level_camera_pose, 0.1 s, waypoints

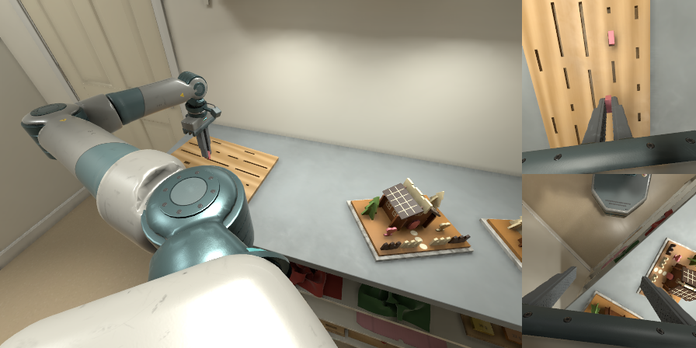R 521 305 87, 0 100 0, -36 0 93, 128. L -213 508 664, -1 100 1, -40 1 -92, 11. Base. Head 69 43. Camera 605, 0 68 73, 100 0 0
R630576272500600500464500593128 L447627416499600501460501408011 B500500500 E500500

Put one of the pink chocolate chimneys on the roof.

L470623408500600500463500407007 E496500
